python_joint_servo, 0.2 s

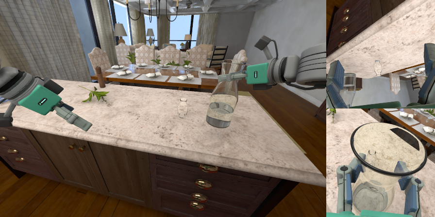R joints 147 55 43 121 53 22 70, 577 -229 281, 81 47 -34, 50 -86 0, 54. L joints 170 41 19 129 -49 -32 4, 439 254 193, 41 -34 -85, 64 77 0, 116. Torso joints 299. Base. Head 0 30. Camera 135 3 407, 86 0 -51, 0 -100 0
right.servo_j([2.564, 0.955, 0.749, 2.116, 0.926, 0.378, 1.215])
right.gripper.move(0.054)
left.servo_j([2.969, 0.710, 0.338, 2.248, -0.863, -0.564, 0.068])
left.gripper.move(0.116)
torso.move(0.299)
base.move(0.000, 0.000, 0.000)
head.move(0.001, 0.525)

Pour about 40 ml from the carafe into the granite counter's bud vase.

right.servo_j([2.569, 0.953, 0.748, 2.117, 0.931, 0.379, 1.213])
right.gripper.move(0.044)
left.servo_j([2.972, 0.712, 0.335, 2.250, -0.865, -0.564, 0.067])
